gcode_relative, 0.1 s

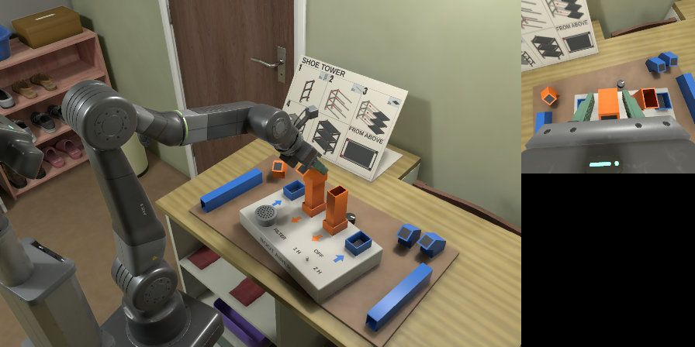R 495 -221 228, 56 -25 -79, -39 -92 2, 51. Base. Camera -361 -626 956, 65 44 -62, 53 -85 -5

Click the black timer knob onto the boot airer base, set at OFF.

G91 G1 X8.3 Y-4.5 Z17.4 A-3.6 B2.0 C0.7 S51.3
